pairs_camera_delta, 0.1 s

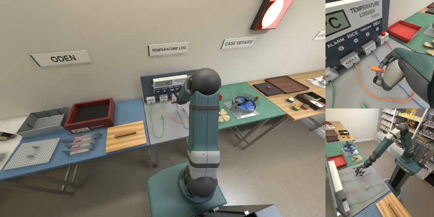R 96 -52 946, -56 29 78, 73 -27 62, 2, tips 17 34 106, 18 57 109, 6 45 63. Base. Camera 794, 0 -68 -74

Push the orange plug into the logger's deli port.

position x=+24 y=-17 z=+5 rotation rx=-4.5 ry=+2.1 rz=+7.5 grip=-2 thumb thumb_x=+1 thumb_y=+8 thumb_z=-4 index index_x=+2 index_y=-10 index_z=-5 middle middle_x=+0 middle_y=+0 middle_z=+1 | base forward=+0 left=+0 turn_left=+0.0
